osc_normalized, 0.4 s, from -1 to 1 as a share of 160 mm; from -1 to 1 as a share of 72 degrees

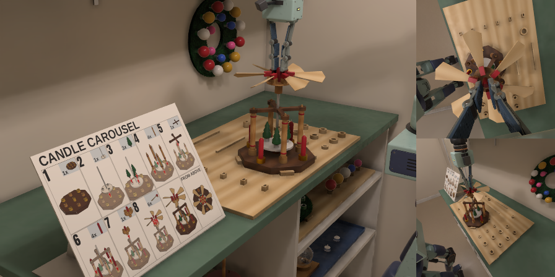R 461 40 306, 1 0 -100, 100 0 1, 15. Base. Camera -272 1395 649, 55 -76 -35, -81 -59 0

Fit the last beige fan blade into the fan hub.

[0.001, -0.007, 0.008, 0.000, 0.002, 0.000, 0.81, 0.000, 0.000, 0.000]
